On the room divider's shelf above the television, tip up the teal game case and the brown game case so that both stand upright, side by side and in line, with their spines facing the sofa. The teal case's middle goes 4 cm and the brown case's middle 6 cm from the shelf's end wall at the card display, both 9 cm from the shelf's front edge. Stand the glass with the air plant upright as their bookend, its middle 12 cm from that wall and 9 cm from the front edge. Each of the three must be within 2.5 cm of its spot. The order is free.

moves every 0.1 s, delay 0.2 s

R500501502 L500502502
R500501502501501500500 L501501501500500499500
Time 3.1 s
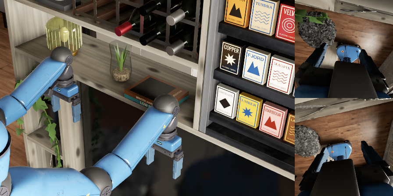C532 R519756548500600500578500437094e471719490 L434754616500600500578500437094e386719558

R498499504504502501496 L501499501501500498494
R496497507507505501500 L502497501503500497500
R496495507511508501493 L504495500504501495487
R497495507513509502500 L508493498504502493500
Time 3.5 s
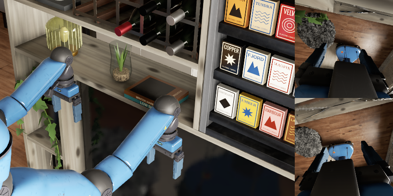C532 R519756549499600505576503435093e471720488 L435753616502600502578500437094e387720557

R498495507514510503497 L512492497505502492493
R500494507515510503500 L515492496506501491500
R501494507515510502497 L515491496507501491493
R500494507514510502500 L514491496507502491500
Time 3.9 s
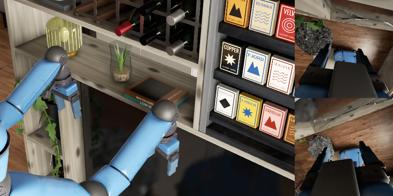C532 R517753551499597525566520427084e469726484 L439749614513599509576496435074e385723554

R499494507514510503497 L513491497506502491494
R498493508515510503500 L512490497506502490500
R498493508515511502497 L513490496507502490493
R499493507515511502500 L513490496507501491500
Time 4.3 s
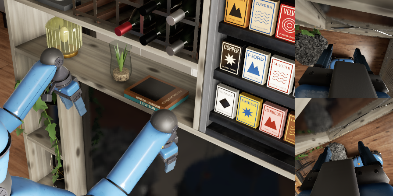C532 R518749554501589546553539425078e467732477 L445744611527594519574492433061e383728550

R499493507515510502497 L513490496506501491493
R500493507515510502500 L513489497507502490500
R500493507514510503497 L512490497507502490493
R499492507514510503500 L512489496507502491500
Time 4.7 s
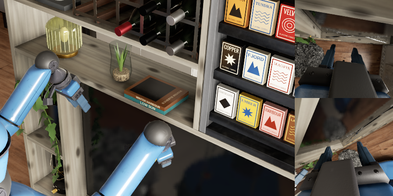C532 R517745556509574567538560429072e462740469 L452738608543585529570488430047e381734545

R499492507515510502497 L512489496507502491493
R499492506515510502500 L512489497506501490500
R499492506515510502497 L513489496506501490494
R500492506515510502500 L513489496507502491500
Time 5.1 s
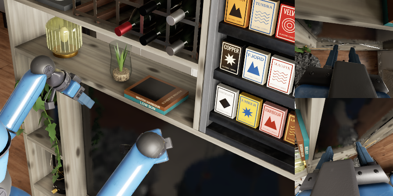C532 R517742558517560579526574438066e458744465 L456733606554576535567486427033e380736541

R500492505515510502497 L512489496507502491493
R500492505515510502500 L512489496507502490500
R500492505514511502497 L512489496507502490493
R500491505514511502500 L511488496506501491500
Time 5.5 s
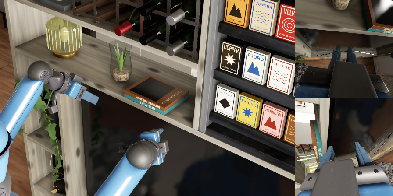C532 R517737560528541587515587454060e451749460 L462727603566563541563484424020e378740537

R499491505515510502497 L511488496506501491495
R500492504515510502500 L512489496507502490500
R500492504515510502497 L512489496507502490500
R500493504514510502500 L510490496506501492500
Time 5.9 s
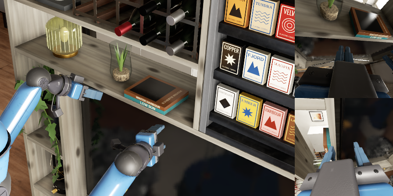C532 R517733561541522588506596473054e445752456 L467722601575549545559483421006e377742533

R500493503513510502500 L508492497505501493494
R500495503511508502500 L506494498504501494500
R500496503508505501500 L504497500502501496500
R500498503505503501500 L502499501501501498500
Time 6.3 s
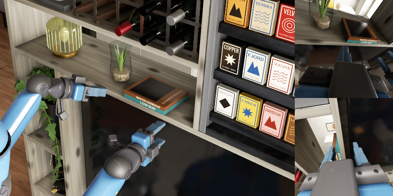C532 R517729562554505584501600494051e441753453 L471717598581535547555483418000e375744530

L501500502
hold
hold
hold
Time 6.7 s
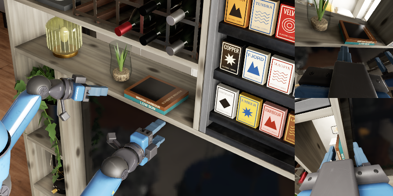C532 R517728562557500582500600500051e440753453 L472716598582532547554483417000e375745529

R499501502
hold
R498502504 L499503504
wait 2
R504502509 L506504508
R509503516 L513506514
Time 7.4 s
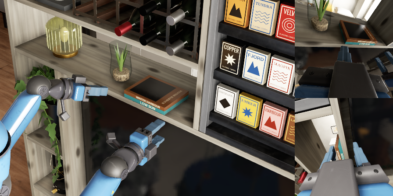C532 R517728562557500582500600500051e440753454 L472716598582532547554483417000e375745530

R515505525 L522509522
R520506532 L529511529500499500500
R521505534 L529511531
R518503532 L526508529
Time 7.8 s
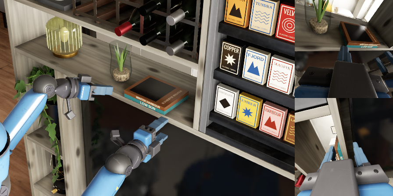C532 R521729568557500582500600500051e443751459 L478718603582532547554483417000e378742533

R512502525 L520505523
R505501517 L514503514
R498501511 L510501505
R494500508 L508500498
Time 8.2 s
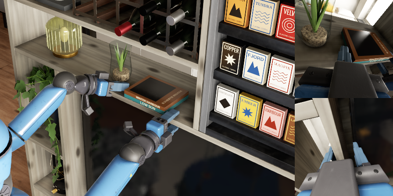C532 R530730582557500582500600500051e451744471 L491721615582532547554483418000e387733540

R495500505
hold
R496502505
hold
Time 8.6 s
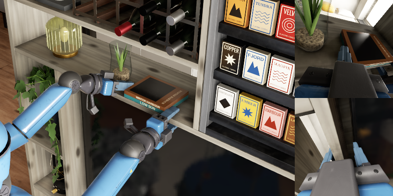C532 R529730583558500582499600500051e451744472 L493721615582532548555484418000e388732540

hold
R494502500 L499502495
R490502496 L496502491
R488502493 L494502489
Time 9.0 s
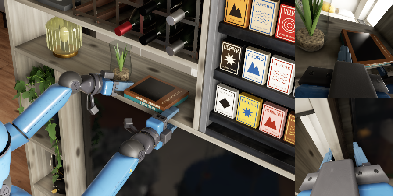C532 R529730584558500582499600500051e451744472 L493721615582532548555484418000e388732540

R487502492 L492502487
R487502492 L492502487
R487502493 L493502488
R488502494 L494502489
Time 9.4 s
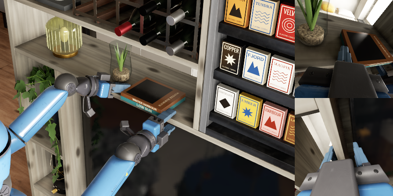C532 R525730579558500582499600500051e448747467 L489721610581532548555484418000e385737536

R490502495 L495502490
R492502498 L498502494
R495502502
hold
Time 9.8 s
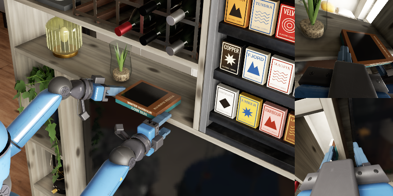C532 R522730575558500582499600500051e445749463 L486721606581532548555484418000e382739534

hold
R501498501 L497499504
R505494498 L490496508500501500519
R506486497499499499500 L480490516502502499500
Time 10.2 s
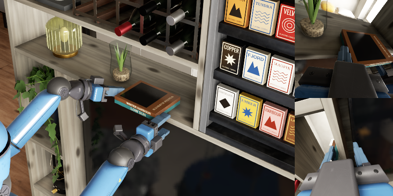C532 R522730574558500582499600500051e445749463 L485721606582532548555484418000e382739534

R502481499 L473486520505503499540
R496484504500500500500 L467483523507504499540
R489492510500501500500 L464482524508505499540
R479497519500502500500 L467484523508505499540
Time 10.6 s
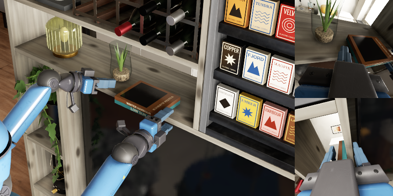C532 R524723573557500582500600500051e447749464 L476715612583529547552488415003e379740537

R470501526500503500500 L473486521507504499540
R465502530500503500500 L484489519505503500540
R464502530500503500500 L495491517504502500536
R471502524500503500500 L509493517
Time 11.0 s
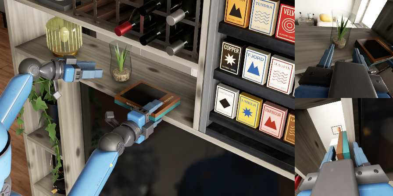C532 R513721581560500580500600500051e444748468 L463708621587522544546497411061e373739543

R481502517 L518494517501500500512
R492502509 L520496514
L516498511
L508500506
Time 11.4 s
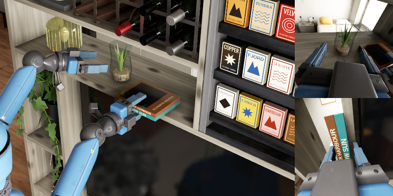C532 R502721590562500578500600500051e440746474 L467704628588521543544500410094e375735548

R499501502
hold
hold
L500502503
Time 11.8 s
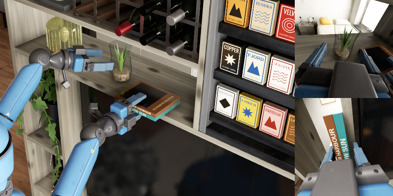C532 R502721590562500578500600500051e440746474 L471703630588521544545500411094e378732550

hold
R502503502
R502503502
hold
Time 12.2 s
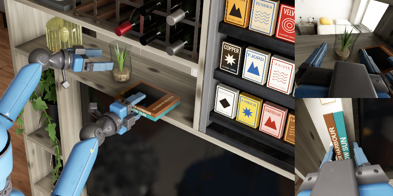C532 R503722590562500578500600500051e440746474 L471703630587521544545500411094e378732550

hold
R499502503499501500494 L506501505
L514501509
R500502503500500500500 L522502512
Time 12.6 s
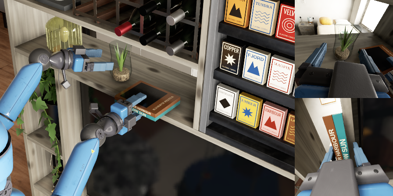C532 R503722590562500578500600500051e440746474 L471703630587521544545500411094e378732550

R501502502 L527503514
R501502502500500500494 L526501514
L521501513
R499501502500500500494 L516501511
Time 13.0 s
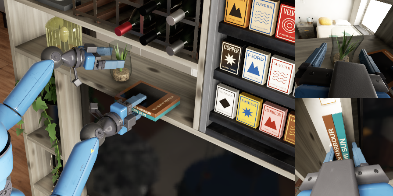C532 R503722590563500578500600500039e440745474 L483703635588521544545500410094e385724554

L512501509
R499502502500500500494 L507502507
R500501503
R500498503
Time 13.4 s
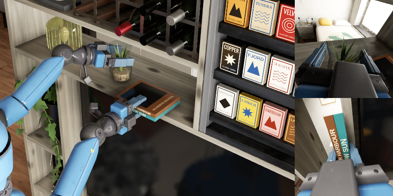C532 R503721590563500578500600500032e440745474 L488703638588521544545500410094e388719556

R499492503
R499488502500500500494
R499489502
R500493502
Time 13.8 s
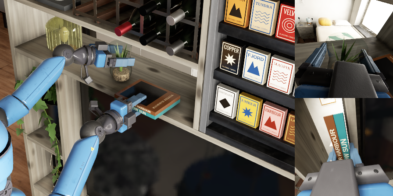C532 R503718590563501578499600500032e440745475 L488703638587521544545500411094e388718556

hold
hold
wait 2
L500501502
hold
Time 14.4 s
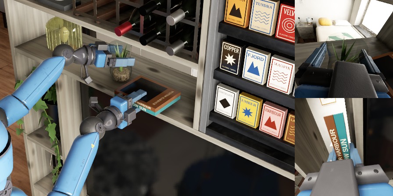C532 R503716590563501578499600500032e440744476 L488703638587521544545500411094e388718556

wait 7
R499501502
R499501502500500499500 L500502502500500500494
R501501502499500498500
R504500501497500496500
R509497500494500492500
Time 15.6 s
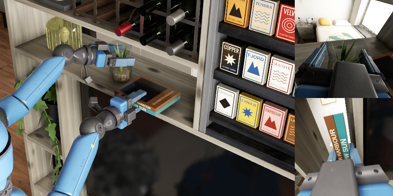C532 R503716590563500578500600499032e440744476 L488703638587521544545500411094e388718556

R512496499492500489500 L500502502500500500494
R514494499491500488500
R515491499490500486500 L500501502500500500494
R515489499489500486500
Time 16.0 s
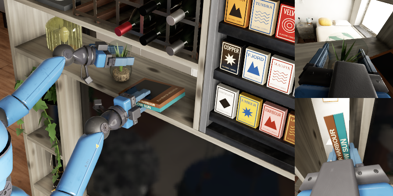C532 R507715589563500578513599489032e442744476 L488703638587521544545500411082e388718556

R514490499489500486500 L499501502500500500494
R515490498489500486500
R515490498490500486500
R515491499490500486500
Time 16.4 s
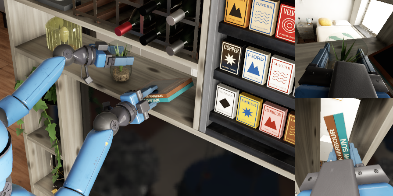C532 R514710588563501578533590473032e445742477 L489703638587521544545500411076e388718556

R515493499489500486500
R514492498489500486500
R515492498489500486500
R515493499489500486500
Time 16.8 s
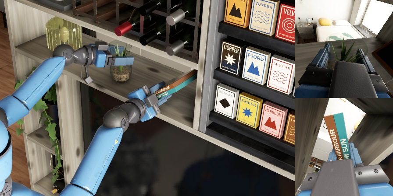C532 R521706586562500578551575459032e449741478 L489703638587521544545500411075e388719556

R515495499490500486500
R514496499490500486500
R514497498489500486500
R515498498489500486500
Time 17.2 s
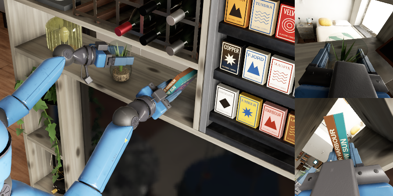C532 R528703584562500578565555448032e453739479 L488703638587521544545500411075e388719556

R515499499490500486500
R515499499490500486500
R514501498489500486500
R514502498490500486500
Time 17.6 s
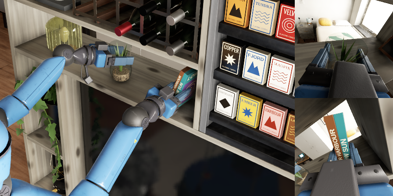C532 R535702583562500578575530441032e457737479 L488703638587521544545500411075e388719556

R513503499491500487500
R510503500492500490500
R506501500495500494500
R502501501497501497500
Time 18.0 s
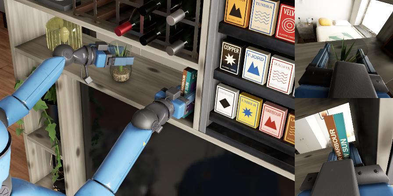C532 R542702581562500578578506438032e460736479 L488703638587521544545500411075e388719556

R500501502
R499500503500500499500
hold
hold
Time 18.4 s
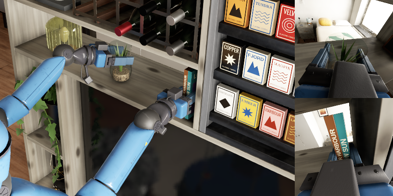C532 R543702581563501578578500437032e461735479 L488703638587521544545500411075e388719556

hold
R499501501
hold
hold
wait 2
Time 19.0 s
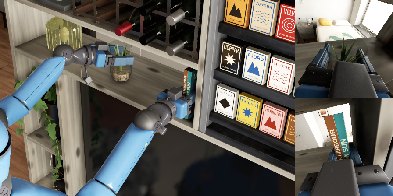C532 R543702581563500578578500437032e461735479 L488703638587521544545500411075e388719556

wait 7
R499503503
R499506503
R499506502
R499505502
R500504502
hold
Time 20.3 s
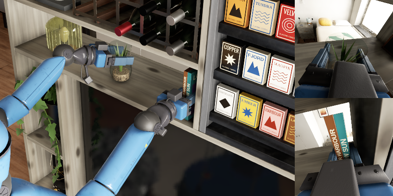C532 R543704581563499578578500437032e460736479 L488703638587521544545500411075e388719556

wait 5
R500504502499500501514
hold
hold
hold
hold
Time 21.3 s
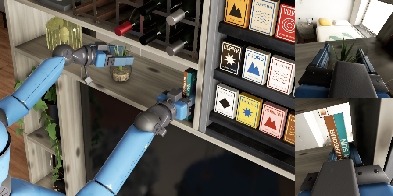C532 R543704581562500578578500438032e461736479 L488703638587521544545500411075e388719556

R499501502500500500500
hold
R496502498
R492502492
R486502484
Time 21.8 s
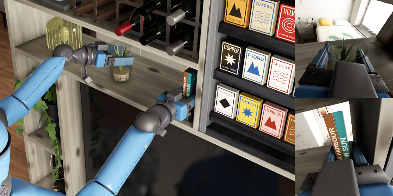C532 R543704581562500578578500438046e460736478 L488703638587521544545500411075e388719556

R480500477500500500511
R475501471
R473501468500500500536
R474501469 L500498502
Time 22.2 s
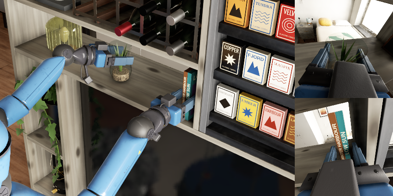C532 R537704573562500578578500438046e456741473 L488703638587521544545500411075e388719556

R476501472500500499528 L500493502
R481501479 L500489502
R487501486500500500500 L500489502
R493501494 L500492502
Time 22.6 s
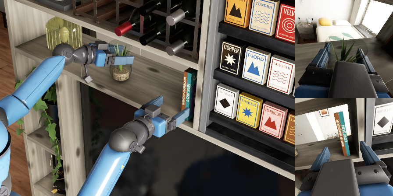C532 R525704559562500578578500438093e448749462 L488702638587521544545500411075e388718557

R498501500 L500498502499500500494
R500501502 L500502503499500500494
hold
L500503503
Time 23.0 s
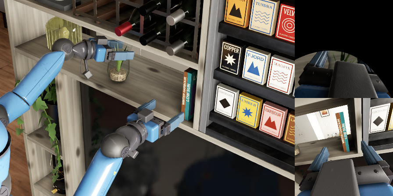C532 R521704554562500578578500438093e445751459 L488698638587521544545500411081e389716557

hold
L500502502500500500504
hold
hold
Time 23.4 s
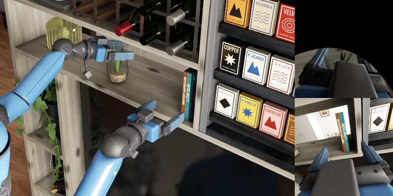C532 R522704554562500578578500438093e445751459 L488698638587521544545500411082e389716557

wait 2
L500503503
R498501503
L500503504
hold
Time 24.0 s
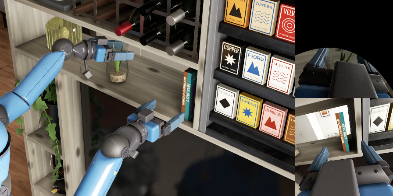C532 R522704554562500578578500438093e445751459 L488698638587521544545500411082e389717557

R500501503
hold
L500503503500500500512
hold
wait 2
